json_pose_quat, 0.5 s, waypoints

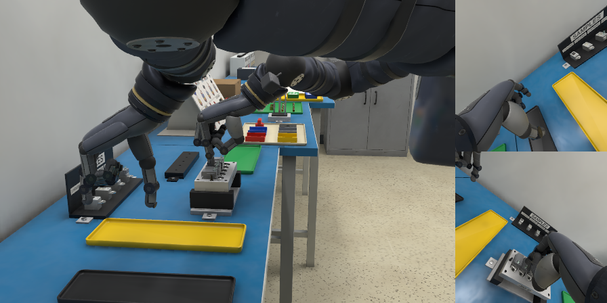R 486 -2 91, 15 10 -98, 93 32 17, 0, tips 21 43 81, 18 46 124, 6 43 74, -10 41 67, -22 39 59. L 481 271 109, 0 0 -100, -94 -33 0, 51, tips 15 -2 125, 15 -92 125, 7 -43 74, -10 -40 66, -21 -39 60. Base. Camera 73 739 331, 44 -86 -26, -89 -45 -1
{"right": {"position": [0.486, -0.002, 0.091], "rotation": [0.032, 0.577, 0.812, 0.083], "gripper": 0.000, "thumb": [0.021, 0.043, 0.081], "index": [0.018, 0.046, 0.124], "middle": [0.006, 0.043, 0.074], "ring": [-0.010, 0.041, 0.067], "little": [-0.022, 0.039, 0.059]}, "left": {"position": [0.481, 0.271, 0.109], "rotation": [0.002, -0.816, 0.579, 0.001], "gripper": 0.051, "thumb": [0.015, -0.002, 0.125], "index": [0.015, -0.092, 0.125], "middle": [0.007, -0.043, 0.074], "ring": [-0.010, -0.040, 0.066], "little": [-0.021, -0.039, 0.060]}, "base": [0.000, 0.000, 0.000]}

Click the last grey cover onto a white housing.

{"right": {"position": [0.478, 0.012, 0.078], "rotation": [0.033, 0.577, 0.811, 0.084], "thumb": [0.021, 0.044, 0.081], "index": [0.018, 0.048, 0.125]}, "left": {"rotation": [0.002, -0.815, 0.580, 0.001], "thumb": [0.017, -0.002, 0.124], "little": [-0.021, -0.039, 0.059]}}
